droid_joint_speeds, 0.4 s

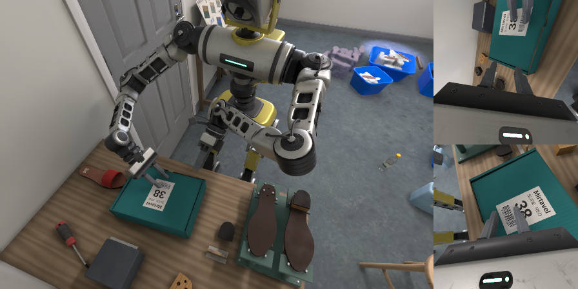R joints 40 43 -52 90 96 -65 -66, 449 -115 102, -1 71 -70, 100 2 0, 34. L joints 85 11 -113 129 29 -97 42, 365 0 178, 72 -8 -69, -69 -16 -71, 38. Torso joints 461. Base. Camera 672 232 780, -55 -29 -79, -48 88 1

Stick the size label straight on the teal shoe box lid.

[-0.01, 0.31, 0.15, 0.22, 0.10, 0.03, 0.22, 0.45, 0.00, 0.00, 0.00, 0.00, 0.00, 0.00, 0.00, 0.46, 0.000, 0.000, 0.000, 0.000]
